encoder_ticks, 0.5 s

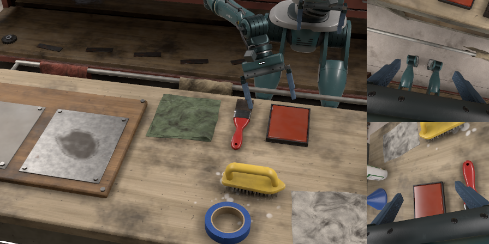R joints 91 19 -79 54 84 -62 32, 711 -87 986, 51 34 -79, 13 -94 -32, 110. L joints 112 18 -87 92 -68 99 -104, 416 24 1058, 0 0 -100, 0 -100 0, 110. Torso joints 319. Camera 1872 -55 1902, -73 -18 -66, -22 98 -2
3082,2260,1149,2657,2998,1346,2414,110,3327,2254,1062,3094,1273,3176,869,110,319

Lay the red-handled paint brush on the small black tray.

3150,2236,1029,2588,3058,1168,2389,110,3328,2254,1062,3093,1273,3177,868,110,319
